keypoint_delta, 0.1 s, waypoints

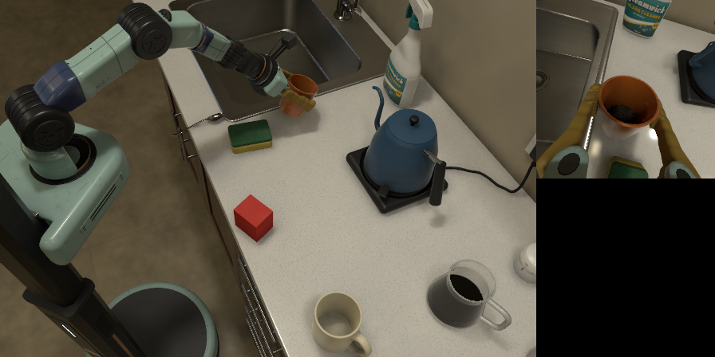R 71 780 803, 67 70 23, 33 -1 -94, 70. Camera 865, -1 81 58, 100 1 0

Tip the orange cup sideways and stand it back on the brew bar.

R487480487465534471453535496
